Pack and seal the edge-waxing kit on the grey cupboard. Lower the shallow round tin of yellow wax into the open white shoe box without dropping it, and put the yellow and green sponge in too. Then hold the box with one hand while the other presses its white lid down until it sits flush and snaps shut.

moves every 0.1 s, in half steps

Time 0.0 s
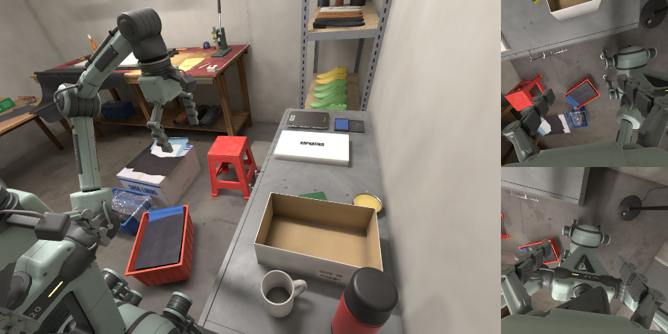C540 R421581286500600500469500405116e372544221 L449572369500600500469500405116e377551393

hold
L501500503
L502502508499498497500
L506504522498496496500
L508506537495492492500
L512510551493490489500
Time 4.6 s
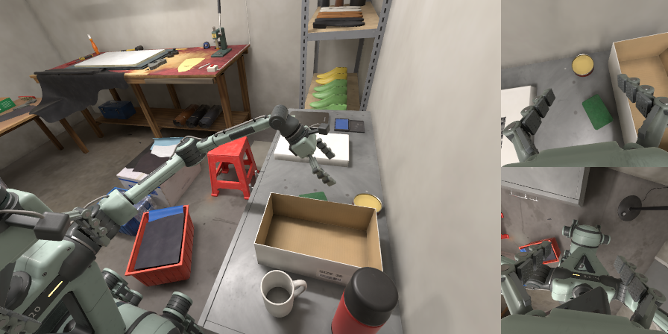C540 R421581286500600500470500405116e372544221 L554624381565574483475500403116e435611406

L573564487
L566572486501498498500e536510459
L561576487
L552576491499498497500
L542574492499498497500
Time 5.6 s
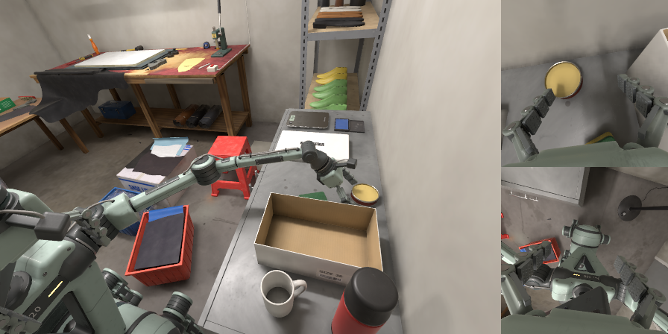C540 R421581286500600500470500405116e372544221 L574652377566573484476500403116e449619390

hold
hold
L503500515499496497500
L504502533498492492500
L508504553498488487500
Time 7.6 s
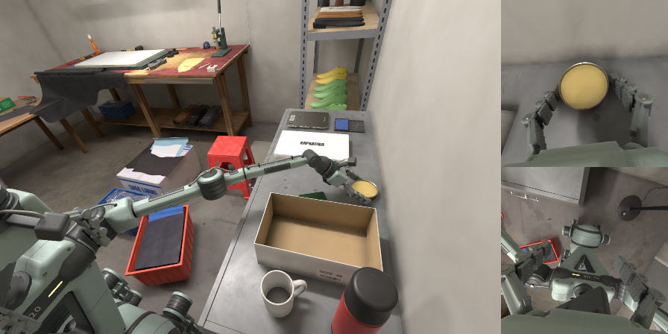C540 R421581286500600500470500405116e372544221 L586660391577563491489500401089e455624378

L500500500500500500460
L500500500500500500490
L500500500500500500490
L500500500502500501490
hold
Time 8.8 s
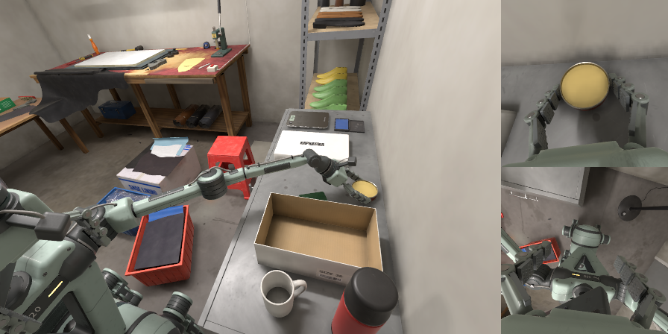C540 R422581286500600500470500405116e372544221 L585659391577563492489500401088e455624379

L483436502
L479416500e478460541
L475406495
L473404491
L469408482
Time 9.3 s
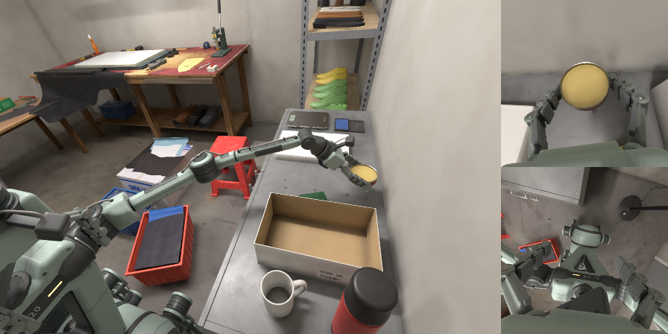C540 R421581286500600500470500405116e372544221 L579637391577563492490500401088e449614390

L464416470500502500500
L456444444500506500500
L452472423500510500500e471492538
L451490413500510500500e470496536
L450496411497510501500
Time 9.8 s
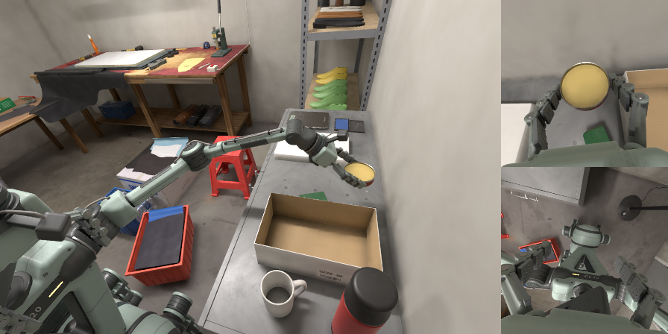C540 R422581286500600500470500405116e372545221 L567624374577563489485501401088e441610400

L450498408497512501500
L450500408499512502500
L451500409500512500500
L450498411500512500500e495496504
L453498414499510502500e498490499
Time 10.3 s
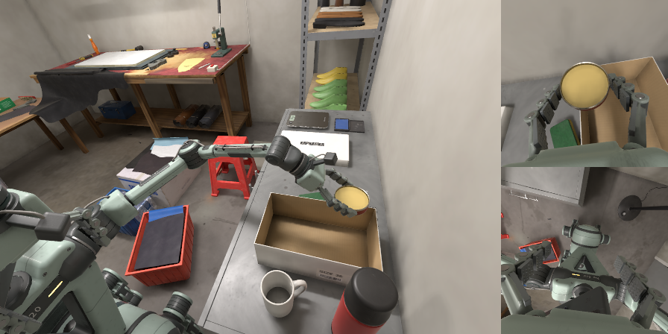C540 R422581286500600500469500405116e372544221 L553624350576562481475501403088e438611404

L457498419499510502500
L468498440500508500500
L478498462
L491498481499504502500
hold
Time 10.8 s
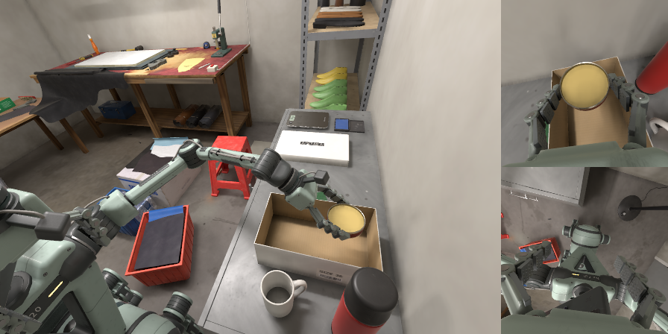C540 R421581286500600500470500405116e372544221 L546623335574563477470500405088e438610402

L500500500
hold
L500502500
L500518500
L499540502
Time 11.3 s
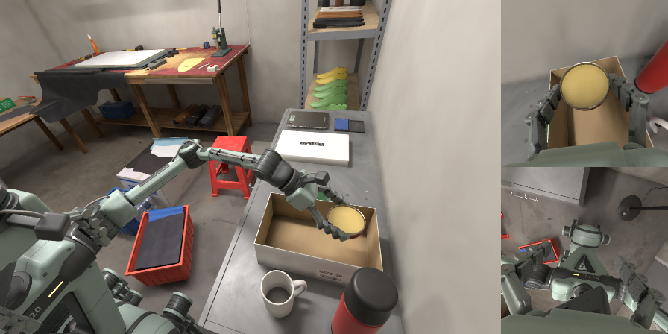C540 R421581286500600500470500405116e372544221 L546625335574563476469500405088e438611403

L498568503499498497500
L499590502
L500600500500500500500e494526510
L500598500e496522507
L498578499e497518505
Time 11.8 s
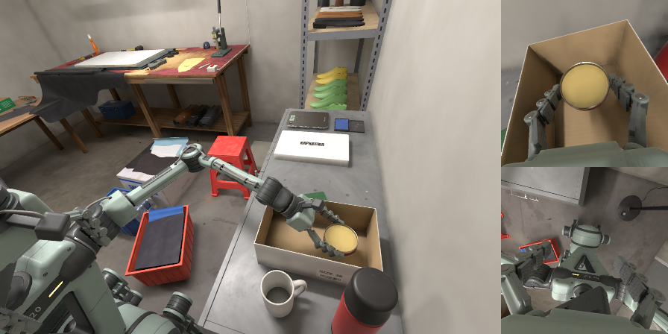C540 R422581286500600500470500405116e372545221 L546649336575562477470500405088e436618406

L498558499
L499540502
L499526502500500500516
L500512500
L500502500
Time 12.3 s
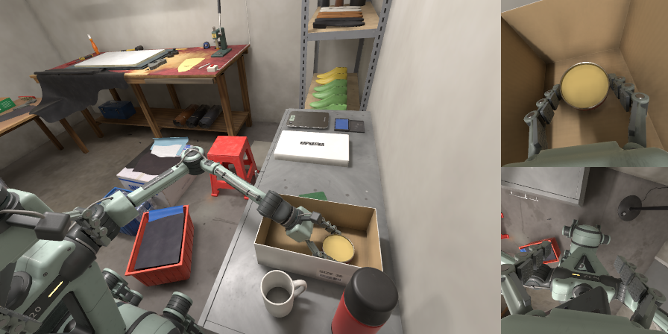C540 R421581286500600500470500405116e372544221 L546659336575562477470500405088e436621406

hold
hold
hold
hold
hold
L500482500
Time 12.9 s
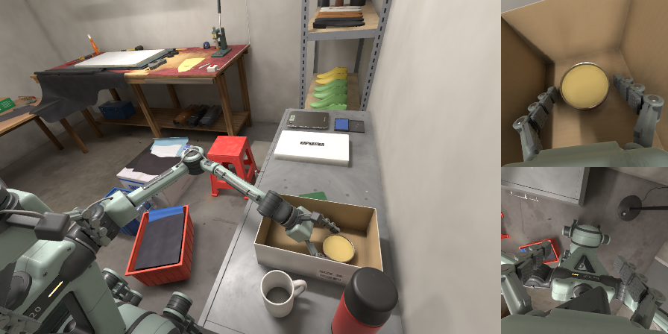C540 R421581286500600500470500405116e372544221 L546659336575562477470500405104e436621406

L500458500
L500430500502502501500
L500410500503504502500
L498398499507510504500e507462488
L499398502512514507500e511456481
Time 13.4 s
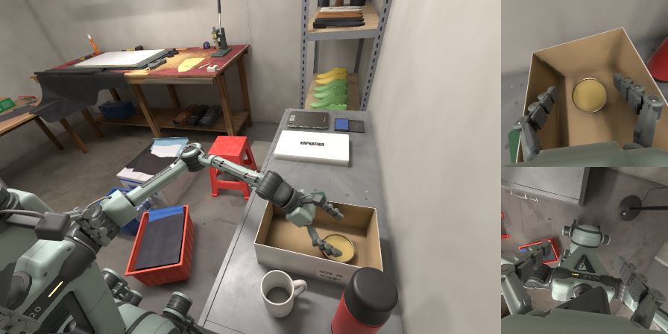C540 R421581286500600500470500405116e372544221 L546639336573564476466502406104e437615405

L497410512517518510500
L495430525521522512503
L492462542521526512500
L491488551522526510504
L492502558522524510500
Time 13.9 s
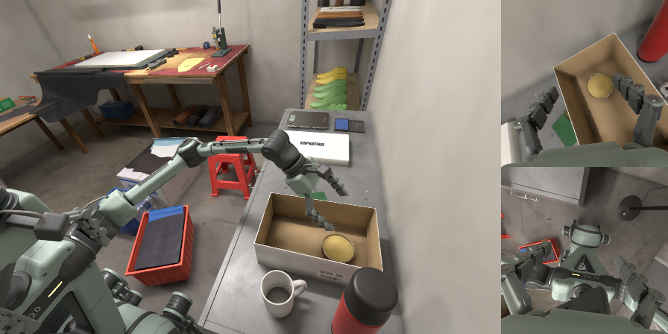C540 R421581286500600500470500405116e372544221 L544624344559576474446514417105e439608401

L492502558523524511505
L489502558522526513500
L490504557522526513500
L492504558523524511500
L490502557523524511503e505484487
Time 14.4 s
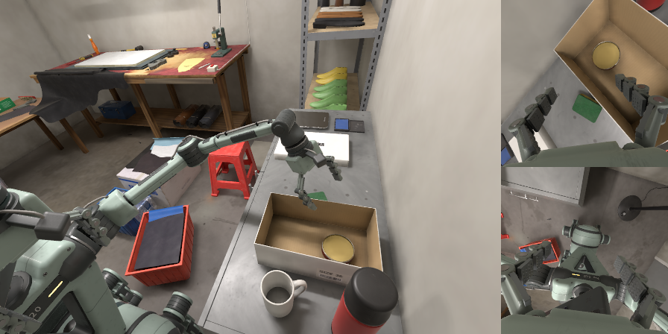C540 R421581286500600500470500405116e372544221 L541624360544587479425522438110e440605399

L489502558523526511500e506480485
L490504557523526511500e507482483
L491508555523524511500
L490516552522524513500
L493534540522524513500
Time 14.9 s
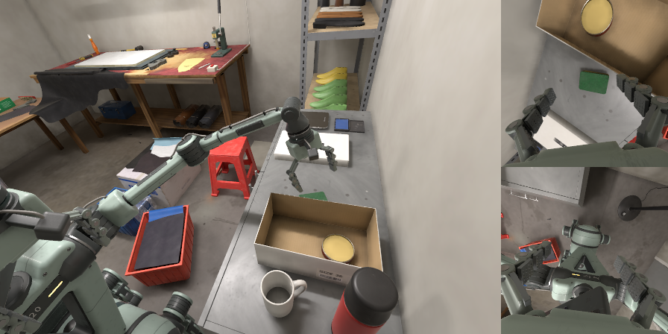C540 R421581286500600500470500405116e372544221 L538626376529595489410523464113e443601395

L496556526523524511500
L499576513522524510500
L499582506520522509500
L501566503517516507500
L500544500510512506500
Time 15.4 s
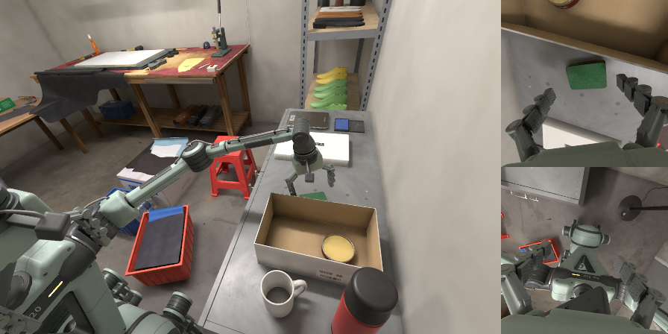C540 R422581286500600500470500405116e372544221 L537645380518598502402519488113e445607393

L498522499
L500506500e497494501
hold
hold
L500514504
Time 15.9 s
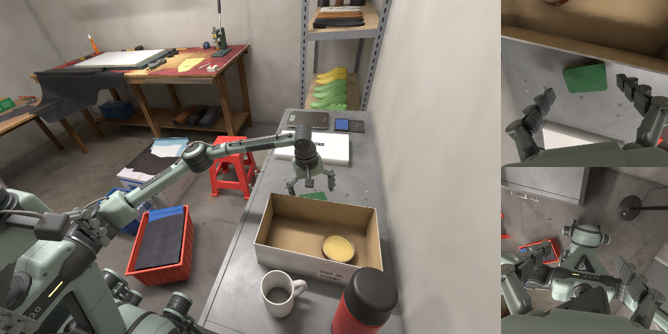C540 R421581286500600500470500405116e372545221 L537647380517598504402517491113e445607393

L502530508500502500500
L505540508
L506542506
L505534503
L503522502
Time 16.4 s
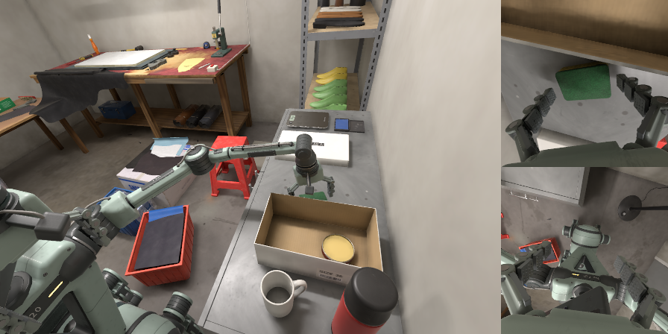C540 R421581286500600500470500405116e372545221 L538657382517598504402517492113e445611394

L502510501
L500502500
hold
L500500500500500500462
hold
hold
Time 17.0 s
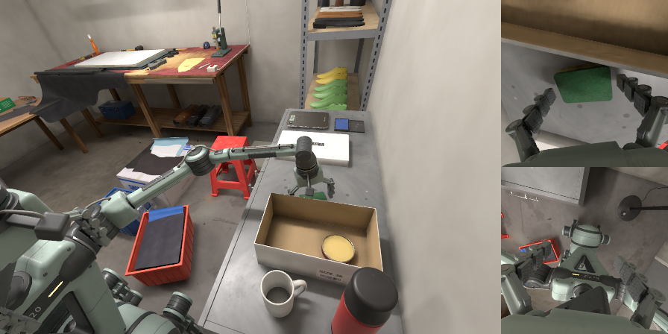C540 R421581286500600500470500405116e372545221 L538659382517598503402517492113e445611394

hold
hold
hold
hold
hold
hold
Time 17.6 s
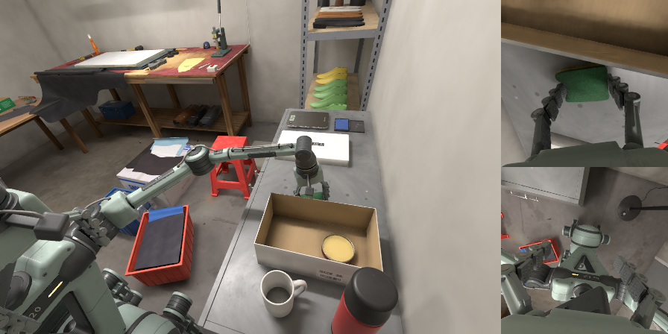C540 R421581286500600500470500405116e372545221 L538658382517598503402518492077e445611394

hold
L500486500
L500464500
L500436500
L496416500
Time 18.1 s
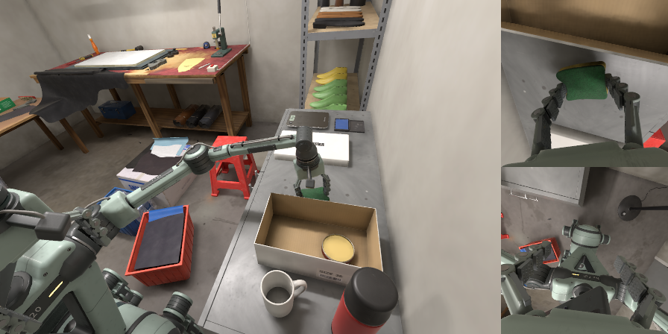C540 R421581286500600500470500405116e372545221 L538648382517598503402517492076e446608393

L494404499e503454476
L490402497
L482406483500496500500
L474420466500490500500
L463450441502482501500
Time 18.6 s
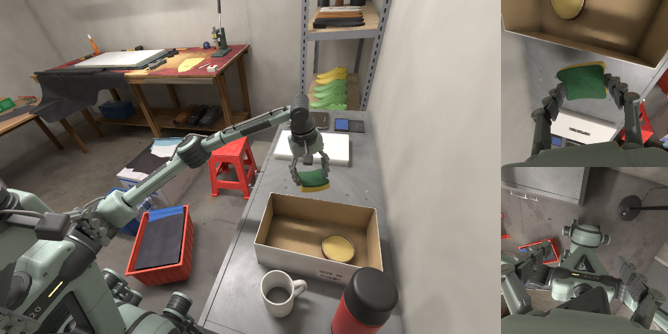C540 R421581286500600500470500405116e372545221 L533623376517598504403518486076e446597387

L454480420502474501500e488490512
L451494413500472500500e490494513
L449500412499472502500e495496504
L450500415499474502500
L455500423499476502500
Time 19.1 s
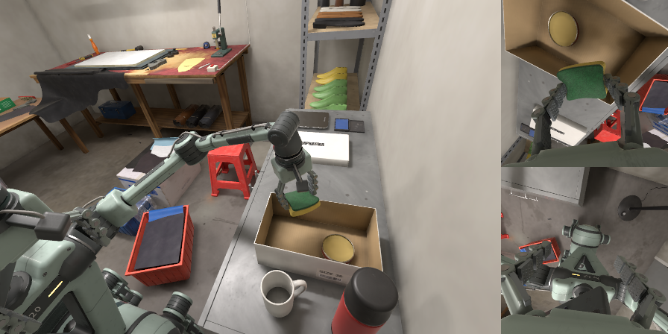C540 R421581286500600500470500405116e372544221 L520621353516598510409519462076e444595389

L465500440499480502500
L478502459499488502500
L489502480
L497502494497498501500
hold
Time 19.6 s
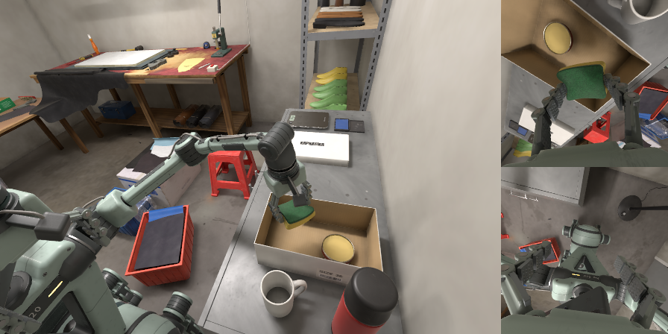C540 R421581286500600500470500405116e372544221 L515621345515598510413518455076e445595387

L500500500499500502500
L500500500
hold
L500504500
L503514499
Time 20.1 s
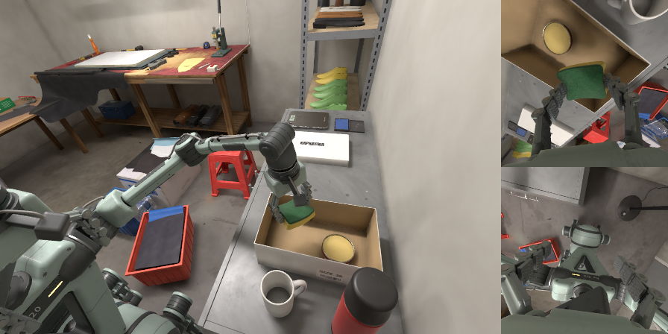C540 R421581286500600500470500405116e372544221 L515622345514598510413517454076e445595387

L505530499500502500500
L505552499
L504570500e496522519
L502584501
L500586500
